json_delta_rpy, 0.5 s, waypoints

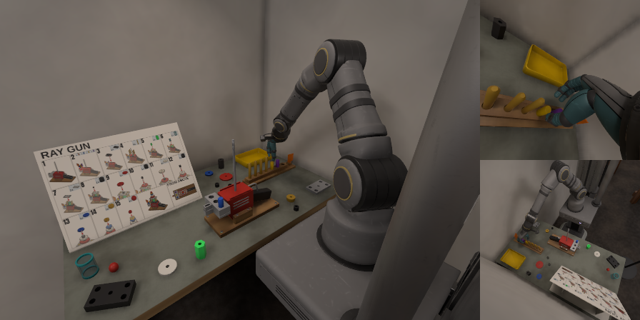R 534 -208 86, 0 0 -100, 87 -50 0, 34, tips 13 16 104, 20 63 106, 6 63 105. Base. Camera -94 408 507, 73 -52 -45, -59 -81 -3

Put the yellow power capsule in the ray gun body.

{"arm": {"position": {"x": -0.4, "y": 2.8, "z": -28.0}, "rotation": {"roll": -0.2, "pitch": -0.4, "yaw": -0.5}, "grip": 0.24, "thumb": {"thumb_x": 0.1, "thumb_y": 8.0, "thumb_z": 0.0}, "index": {"index_x": 0.0, "index_y": -10.9, "index_z": 0.1}, "middle": {"middle_x": 0.0, "middle_y": -8.2, "middle_z": 0.0}}, "base": {"forward": 0.9, "left": -0.6, "turn_left": 0.0}}
